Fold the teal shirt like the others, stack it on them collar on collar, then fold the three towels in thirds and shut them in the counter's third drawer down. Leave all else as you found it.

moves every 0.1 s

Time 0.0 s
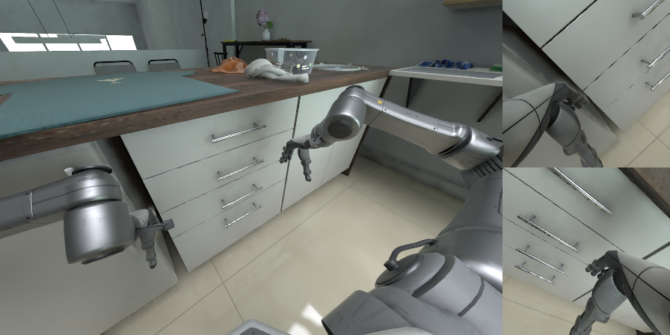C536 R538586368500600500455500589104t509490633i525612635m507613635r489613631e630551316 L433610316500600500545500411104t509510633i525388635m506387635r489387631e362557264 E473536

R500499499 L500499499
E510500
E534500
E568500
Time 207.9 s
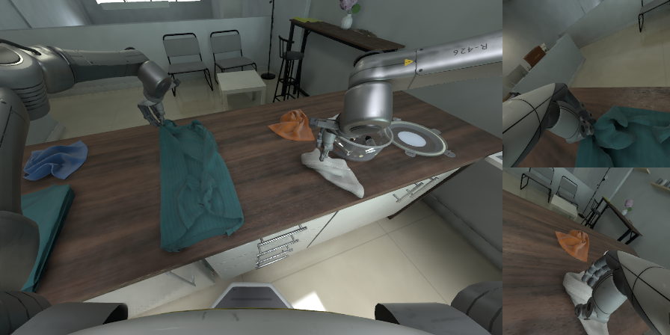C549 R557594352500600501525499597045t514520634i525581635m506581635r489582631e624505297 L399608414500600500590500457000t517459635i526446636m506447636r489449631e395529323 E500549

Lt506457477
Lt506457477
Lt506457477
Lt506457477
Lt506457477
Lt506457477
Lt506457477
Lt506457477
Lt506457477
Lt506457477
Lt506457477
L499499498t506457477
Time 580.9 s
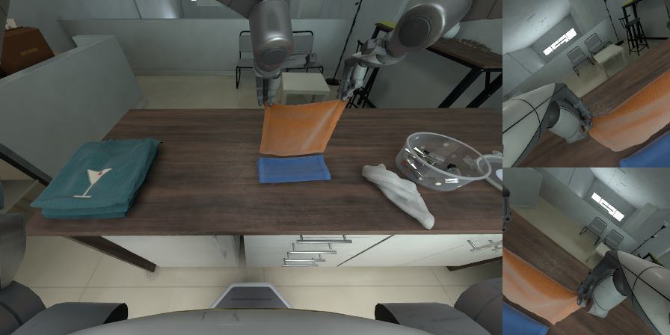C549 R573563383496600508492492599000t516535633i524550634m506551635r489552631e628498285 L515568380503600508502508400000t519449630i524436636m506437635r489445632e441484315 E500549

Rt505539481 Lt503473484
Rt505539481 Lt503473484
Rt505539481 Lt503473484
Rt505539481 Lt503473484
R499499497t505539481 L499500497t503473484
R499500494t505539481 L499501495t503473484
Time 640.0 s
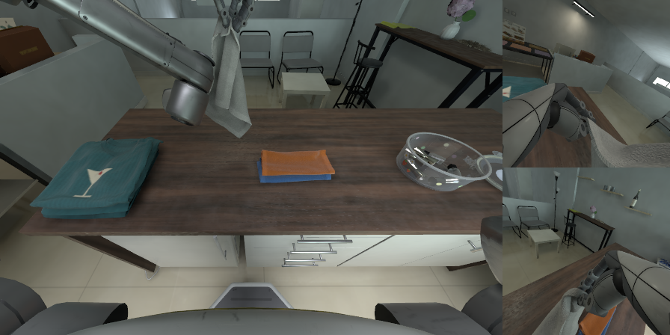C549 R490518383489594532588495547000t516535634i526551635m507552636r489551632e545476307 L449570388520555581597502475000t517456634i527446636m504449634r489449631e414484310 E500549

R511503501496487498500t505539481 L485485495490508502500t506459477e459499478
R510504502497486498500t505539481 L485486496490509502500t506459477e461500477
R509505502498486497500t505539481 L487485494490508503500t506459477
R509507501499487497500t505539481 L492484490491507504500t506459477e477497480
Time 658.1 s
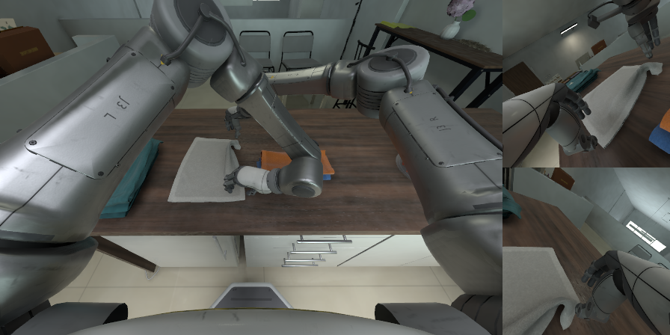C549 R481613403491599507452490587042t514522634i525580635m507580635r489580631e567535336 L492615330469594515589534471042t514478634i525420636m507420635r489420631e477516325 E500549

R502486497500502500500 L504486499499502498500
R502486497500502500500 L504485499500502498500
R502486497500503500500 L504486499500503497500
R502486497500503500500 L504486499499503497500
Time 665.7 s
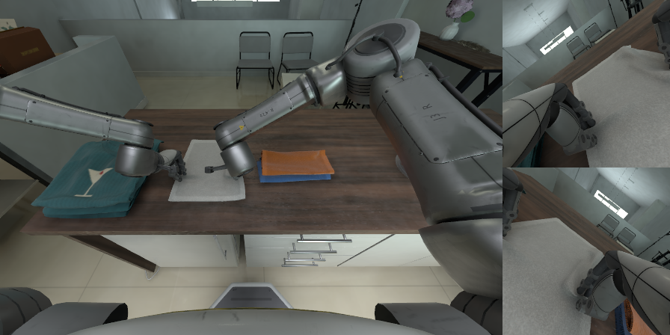C548 R485629357496600507494493600003t516532633i525550634m506551634r489556631e557527336 L432628357504600507498507400012t514476634i525448635m507446635r489448632e373519302 E500549

Rt505543481i494480489m499488493 Lt504465489i495515493m499508495
Rt505539483i493483491m499489494 Lt505457482i494521489m499511494
Rt505538482i492483491m499488493 L500504500t504462484
Rt505538482i493480489m499488494r500499500 Lt505461483m500512495
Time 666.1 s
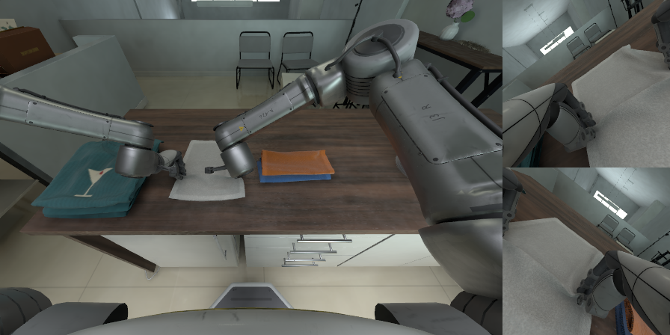C548 R485629357496600508494492600000t516535633i525550634m507551634r489552631e557527336 L432629357504600507498507400001t516466633i524450634m505448634r489449632e372519302 E500549

Rt505539482 Lt505462483i494520489
R501503500t505539482 Lt505461482m501513494
Rt505539481i493479488 Lt505461482i494521488
Rt505539481i493478488 Lt505460482
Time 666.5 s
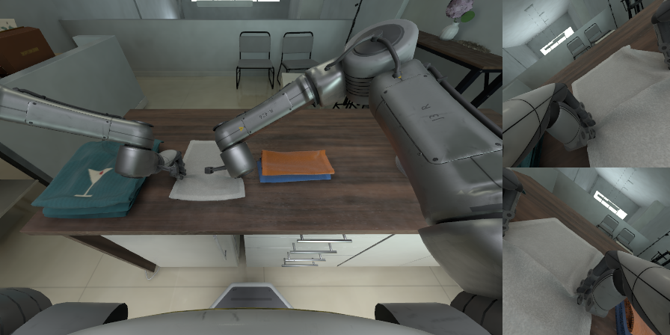C548 R485629357496600508494492600000t516536633i525551635m506551635r489551631e557527336 L432629357504600507498508400000t516466633i524450634m505449635r489449631e372519302 E500549

Rt505539481 Lt505460481
R501501500t505539481 L500502500t505460481
R501497500t505540481 L500498500t505460481
R501492500t505540481 L500493500t505461481
R501489499t505540481m500487493 L501489499t505461481
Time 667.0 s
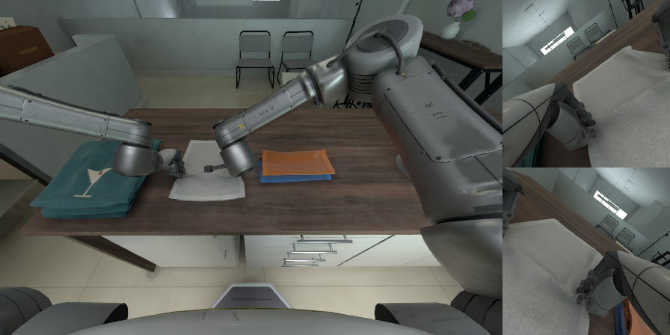C549 R485626357496600508494492600000t516536633i525551635m505552635r489551631e557526334 L432627356504600507498507400000t516465633i524450634m505449635r489449631e372518300 E500549

R502487498t505540481 L501487498t505461481
R502487498t505540480 L501487498t505461481
R501486499t505540480 L501486499t505461481
R501483500t505540480 L500483501t505461481
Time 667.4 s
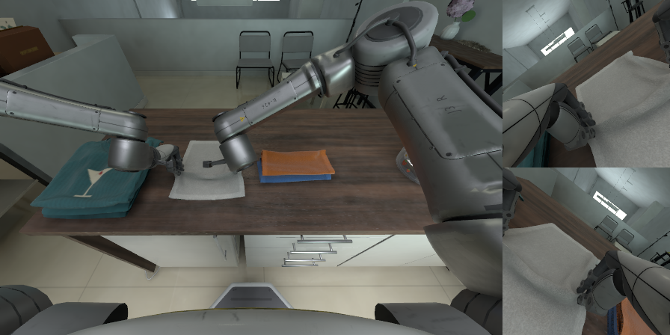C549 R485621357496600508494492600000t516536634i525551635m505551636r489551631e558522334 L432621356504600508498508400000t516465633i524450634m505449635r489449631e371515298 E500549

R502481501t505540480 L500481501t505461481
R503480501t505540480 L500480501t505461481
R503480501t505540480 L500480501t505461481
R503480501t505540480 L499479501t505461481e502486493
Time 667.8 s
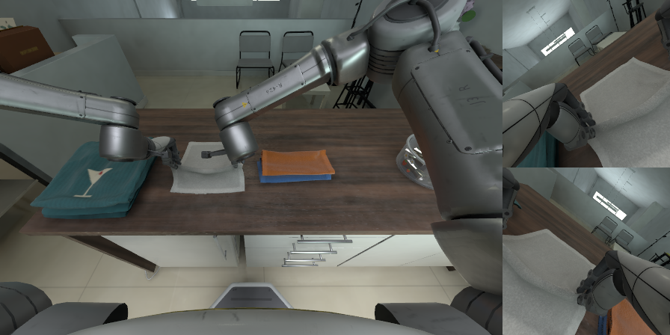C549 R486613358496600508494492599000t516536634i525551635m505551636r489551631e561516332 L431613357504600508498508400000t516465633i524450634m505449635r489449631e371510294 E500549

R502483501t505540480 L500483501t505461481
R501491500t505540480 L500491500t505461481
Rt505540480 Lt505461481
Rt505540480 Lt505461481
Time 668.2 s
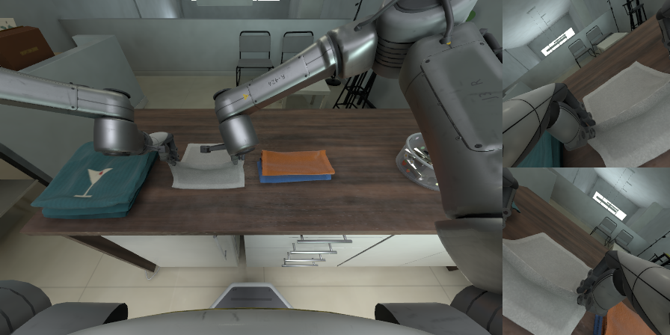C549 R486610358496600508494492600000t516536634i525551635m505551636r489551631e562514331 L431610358504600508498508400000t516465633i524450634m505449635r489449631e371507292 E500549

Rt505540480 Lt505461481
Rt505540480 Lt505461481
Rt505540480 L502499499t505461481
R502499499t505540480 Lt505461481
Rt505540480 Lt505461481
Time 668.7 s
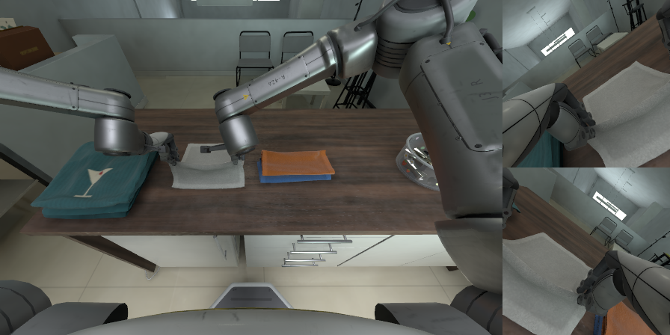C549 R486610358496600508494492600000t516536634i525551635m505551636r489551631e563514331 L431610358504600508498508400000t516465633i524450634m505449635r489449631e371507292 E500549

R502500499t505540480 Lt505461481
Rt505540480 Lt505461481
Rt505540480 Lt505461481
Rt505540480 Lt505461481
R501498499t505540480 L501498499t505461481
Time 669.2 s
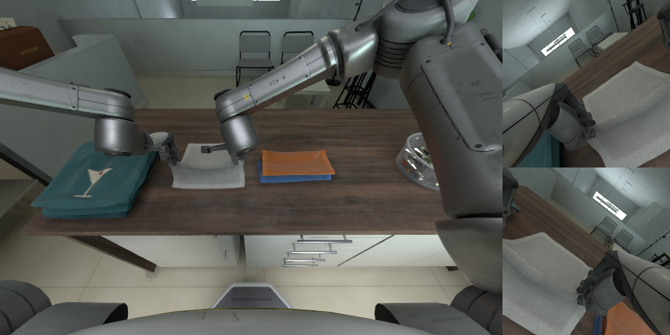C549 R486610358496600508494492600000t516536634i525551635m505551636r489551631e563514331 L431610358504600508498508400000t516465633i524450634m505449635r489449631e371507292 E500549

R501490500t505540480 L500490500t505461481
R502481500499501500500t505540480 L500481501499500501500t505461481e498494492
R502476500498501500500t505540480 L500476502498500501500t505461481e496496490
R502475501498501499500t505540480 L500475502t505461481
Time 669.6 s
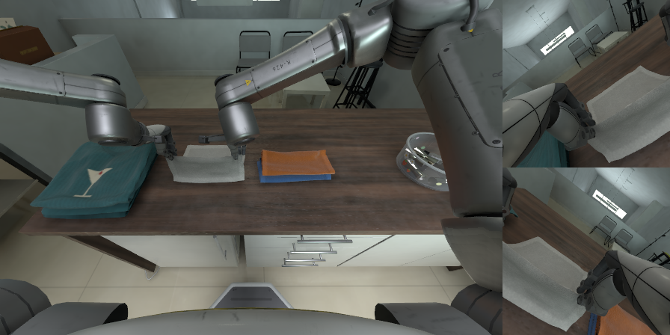C549 R487602359496600506495494600000t516536634i525551635m505551636r489551631e565510330 L431602359503600506498506400000t516465633i524450634m505449635r489449631e370505289 E500549

R502475502t505540480 L500475502499501500500t505461481
R501476501498500500500t505540480 L500475502498501500500t505461481
R502476501498501500500t505540480 L501476502t505461481
R502475502498501500500t505540480 L501476502498500500500t505461481
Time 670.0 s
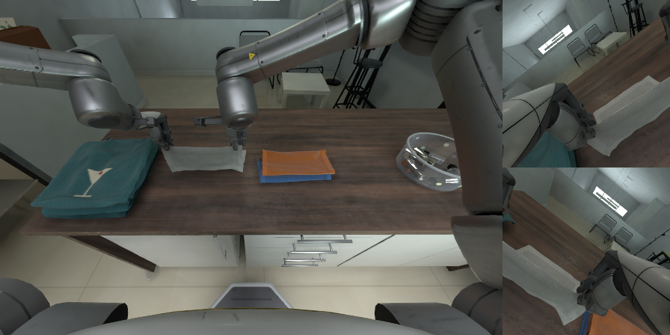C549 R487592360497600504497496600000t516536634i525551635m505551636r489551631e567504327 L430592360503600504497504400000t516465633i524450634m505449635r489449631e369502284 E500549

R502475500t505540480 L501475501t505461481
R503474499t505540480 L502473500t505461481
R504473499t505540480 L503473499t505461481
R504473499t505540480 L504473498t505461481e502492494
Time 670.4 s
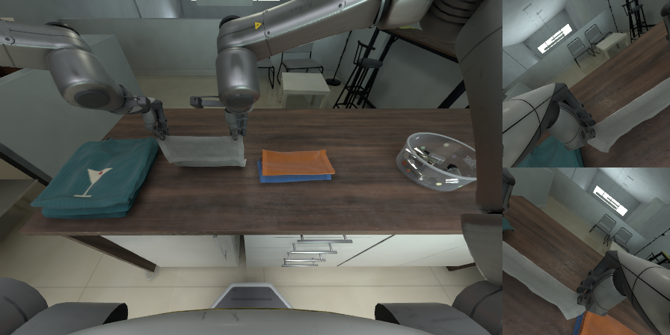C549 R488583360497600503496497600000t516536634i525551635m505551636r489551631e571499324 L431583360504600503497503400000t516465633i524450634m505449635r489449631e368499280 E500549

R504473499t505540480 L504473499t505461481
R503473499t505540480e504487492 L503472499t505461481
R503473499t505540480 L503472499t505461481
R504473498t505540480 L504473498t505461481
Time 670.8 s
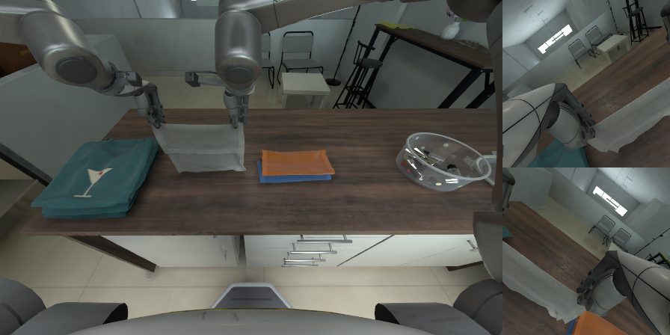C549 R489570360497600503496497600000t516536634i525551635m505551636r489551631e573494320 L432570360504600503497503400000t516465633i524450634m505449635r489449631e368496276 E500549

R509475496t505540480 L508476496t505461481
R514477493t505540480 L514478493t505461481
R517480491t505540480 L517479491t505461481
R518480491t505540480 L518479491t505461481
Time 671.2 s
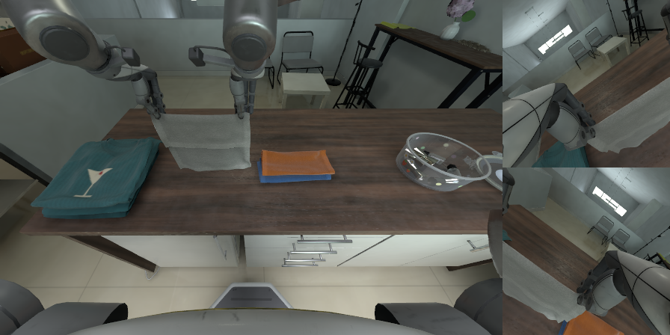C549 R494561357497600503496497600000t516536634i525551635m505551636r489551631e579490316 L437561358504600503497503400000t516465633i524450634m505449635r489449631e369494275 E500549

R517480491t505540480 L517480491t505461481
R516480491t505540480 L517481491t505461481e510488502
R522486491t505540480 L522486491t505461481e514485505
R529492490t505540480 L528491490t505461481
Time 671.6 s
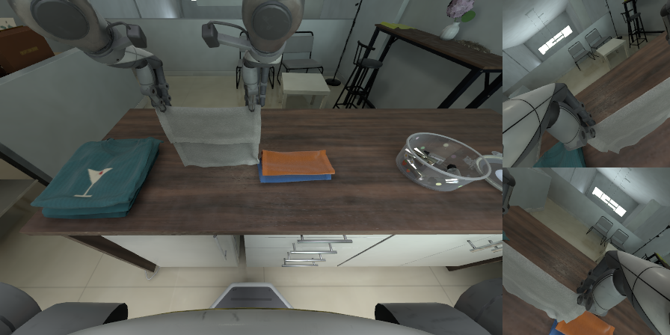C549 R502554354497600503496497600000t516536634i525551635m505551636r489551631e588487311 L445555354504600503497503400000t516465633i524450634m505449635r489449631e373489276 E500549

R533495489t505540480 L532495489t505461481
R534495490t505540480 L533495489t505461481
R533495490t505540480e529501483 L533495489t505461481
R532496489t505540480 L532496490t505461481
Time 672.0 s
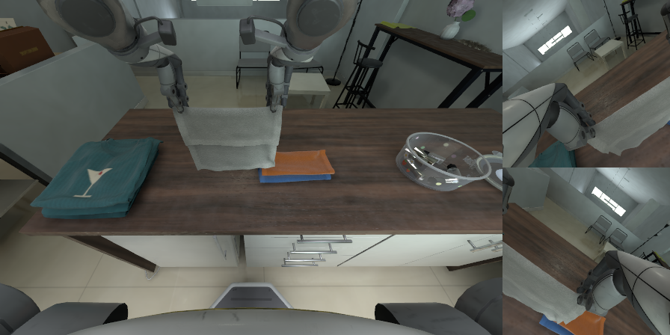C549 R515553350497600503496497600000t516536634i525551635m505551636r489551631e600487304 L459553350503600503497503400000t516465633i524450634m505449635r489449631e381482280 E500549

R533497491t505540480 L533497492t505461481
R534499495t505540480 L534499494t505461481e531484516
R535500497t505540480 L535500496t505461481
R535501497t505540480 L535500496t505461481
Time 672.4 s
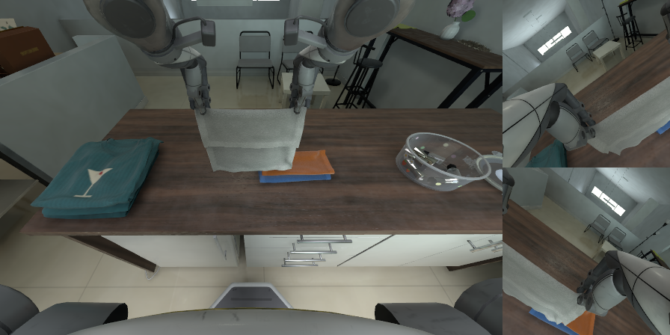C549 R530553348497600503496497600000t516536634i525551635m505551636r489551631e614490296 L473553348503600503497503400000t516465633i524450634m505449635r489449631e393476286 E500549

R534500497500499499500t505540480 L534500495500499500500t505461481
R534500497t505540480 L533500495t505461481
R534500496t505540480 L534500495t505461481e535490512
R534500496t505540480e525511475 L534500496t505461481
